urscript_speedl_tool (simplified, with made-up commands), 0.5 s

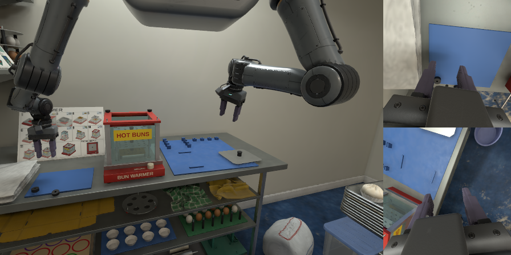R 171 163 893, -4 94 34, 77 24 -59, 56. L -610 359 837, 0 100 0, 96 0 28, 42. Base. Camera 482, 1 25 97, 100 -5 0

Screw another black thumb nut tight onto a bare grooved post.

right: speedl(in_tool([0.000, 0.000, 0.000, 0.00, 0.00, 0.00]), a=5)
right: rq_move(102)
left: speedl(in_tool([-0.196, -0.035, 0.077, 0.01, 0.00, -1.07]), a=5)
left: rq_move(141)
set_base([0.000, 0.000, 0.000])
